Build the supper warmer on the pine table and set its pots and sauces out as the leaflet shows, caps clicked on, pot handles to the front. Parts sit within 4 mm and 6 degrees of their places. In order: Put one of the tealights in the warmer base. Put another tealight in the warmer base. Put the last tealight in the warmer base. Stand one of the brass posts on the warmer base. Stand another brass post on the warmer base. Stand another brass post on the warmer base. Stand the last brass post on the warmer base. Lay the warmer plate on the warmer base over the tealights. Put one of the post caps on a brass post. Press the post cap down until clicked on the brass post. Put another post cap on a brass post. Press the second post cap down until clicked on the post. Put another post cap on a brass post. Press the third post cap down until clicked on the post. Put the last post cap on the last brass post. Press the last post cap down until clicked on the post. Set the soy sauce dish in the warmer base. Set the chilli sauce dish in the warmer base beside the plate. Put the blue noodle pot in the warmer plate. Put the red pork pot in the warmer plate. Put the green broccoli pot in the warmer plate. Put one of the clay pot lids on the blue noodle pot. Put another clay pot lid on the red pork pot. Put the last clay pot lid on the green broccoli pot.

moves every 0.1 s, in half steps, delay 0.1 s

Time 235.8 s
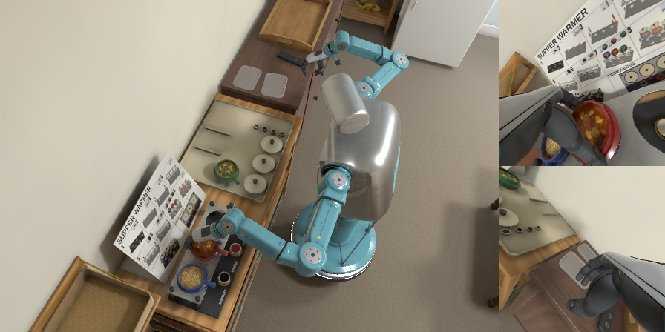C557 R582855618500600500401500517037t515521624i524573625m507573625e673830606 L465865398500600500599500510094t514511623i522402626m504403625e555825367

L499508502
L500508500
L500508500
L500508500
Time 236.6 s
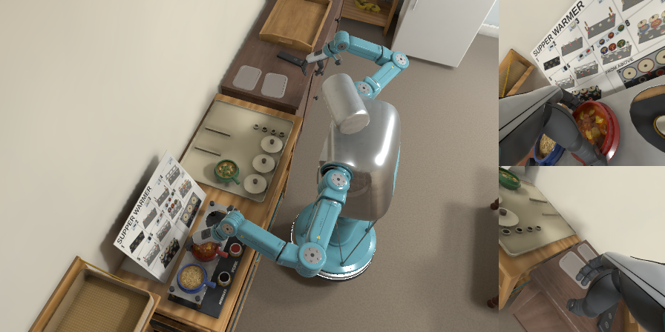C557 R582855618500600500401500517037t515521624i524573625m507573625e673830606 L465870398500600500599500510094t514511623i522402626m504403625e555825367

L500510500
L500508500
L500498500
Lt502468504i498516502
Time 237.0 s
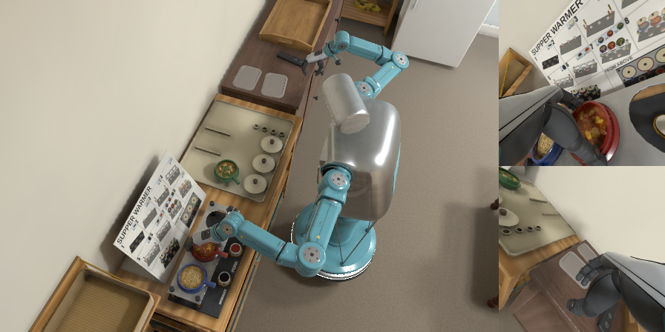C557 R582855618500600500401500517037t515521624i524573625m507573625e673830606 L465871398500600500599500510094t514511623i522402626m504403625e555825367

hold
hold
hold
hold
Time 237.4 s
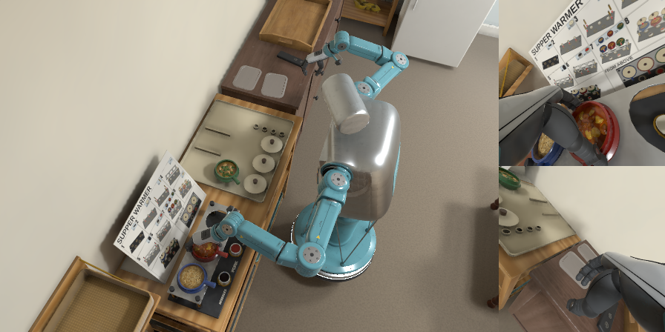C557 R582855618500600500401500517037t515521624i524573625m507573625e673830606 L465871398500600500599500510094t515511623i521402626m504403625e555825367

Lt501479504i499511501m501510500
L502498501t500495501i500502500m500502500
L502496501t500501500i500499500m500499500
L500494500t500501499i500499500m500499500
L500492500t500502499i500498500m500498500
L500492500t500503498i500498500m500498500
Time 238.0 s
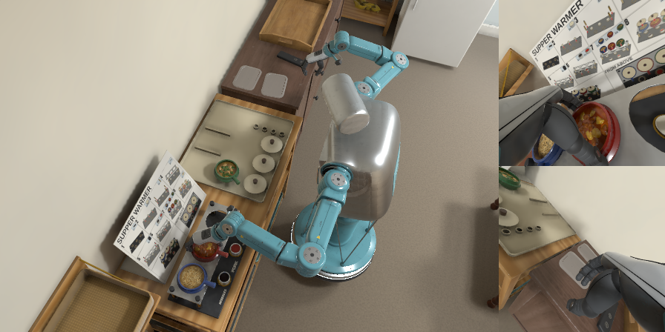C557 R582855618500600500401500517037t515521624i524573625m507573625e673830606 L465870398500600500599500510096t515513623i521400626m504401625e555825367

L500488500t500508495i500491496m500491499
L500482500t500511494i500486493m500483494
L500476500t499515491i500483490m500479490
L501472503t499512492i500483489m501486491
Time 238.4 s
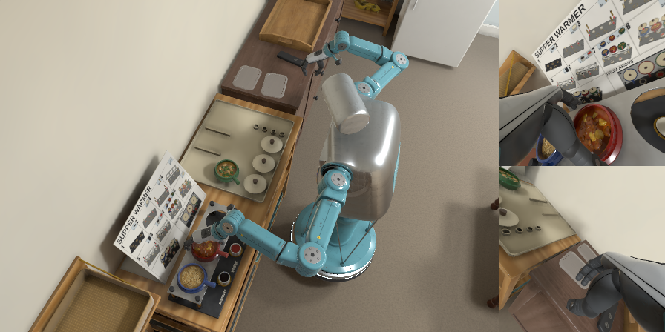C557 R582855618500600500401500517037t515521624i524573625m507573625e673830606 L465867398500600500599500510096t515522618i521391623m504389622e555825367

L503472521498502499500t500507495i500489491m501490493
L508478545498506499500t500501499
L515494577500512500500
L521510602500516500500
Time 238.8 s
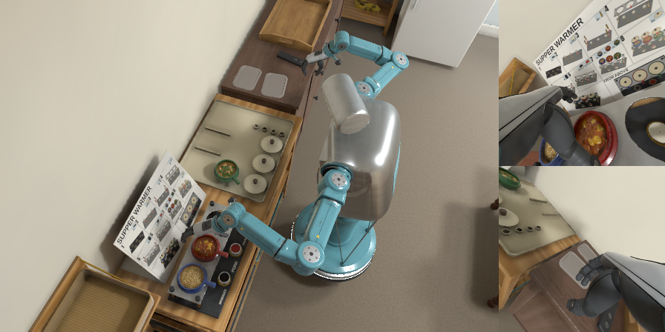C557 R582855618500600500401500517037t515521624i524573625m507573625e673830606 L466862404500600500600500507096t515531612i521377613m504376614e553824368

L524516619500520500500
L525518626501520498500
L524518628501520498500
L526520629500520500500e437488541
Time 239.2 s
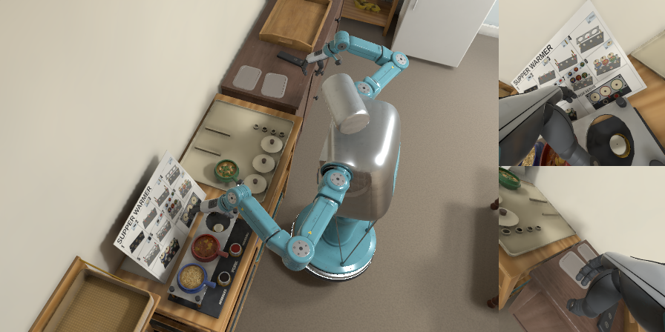C557 R582855618500600500401500517037t515521624i524573625m507573625e673830607 L471865429500600500600500494096t515530613i521377613m504376613e545823371

L526518629502522501500e435486549
L524516628502522501500
L524520628501520498500
L526520629500520500500
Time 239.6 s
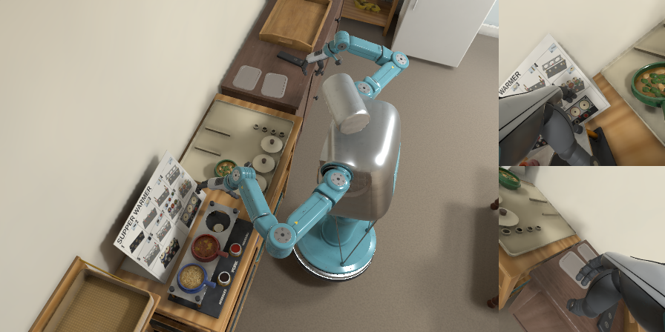C557 R582855618500600500401500517037t515521624i524573625m507573625e673829607 L475869453500600500598500481096t515530613i521377613m504376613e532821381

L526518629500520500500e434494582
L524516624502520501500e441492589
L520514609502518501500
L518514590500514500500
